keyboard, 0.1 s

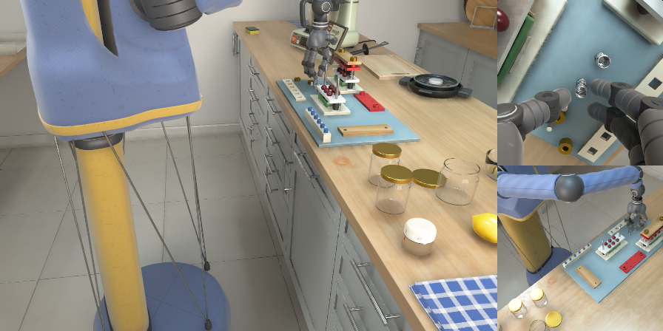R 282 516 1726, 1 100 0, -77 1 -64, 20, tips 0 -22 177, 15 21 178, -15 20 178. Base. Camera 1518, 0 48 87, 100 0 0

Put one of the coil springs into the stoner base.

> f4 x1
